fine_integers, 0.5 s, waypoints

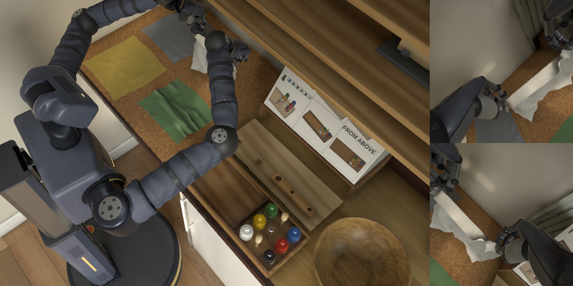R 648 86 214, 0 0 -100, 96 29 0, 0, tips 19 46 122, 25 61 126, 4 57 125, -10 43 56, -22 41 51. L 626 290 215, 0 0 -100, -100 6 0, 0, tips 17 -49 121, 28 -56 126, 2 -50 123, -10 -43 56, -22 -42 51. Base. Camera 67 -691 1332, 27 42 -87, 84 -55 0
64838,8558,21424,-18672,-25243,-69,0,1889,4562,12171,2491,6060,12576,366,5653,12490,-1044,4267,5597,-2203,4142,5097,62623,28957,21511,21568,-22833,0,0,1714,-4936,12092,2775,-5625,12558,186,-4996,12264,-984,-4271,5598,-2221,-4168,5051,0,0,0

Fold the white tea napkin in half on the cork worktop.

64894,8495,24539,-18687,-25250,-42,0,1880,7090,10859,2030,4108,11782,477,4187,11691,-1068,4257,5589,-2135,4159,5161,62339,28984,25371,21585,-22826,-11,0,1898,-7198,10798,2063,-3921,11803,469,-4039,11695,-997,-4200,5640,-2195,-4170,5039,11,0,-1
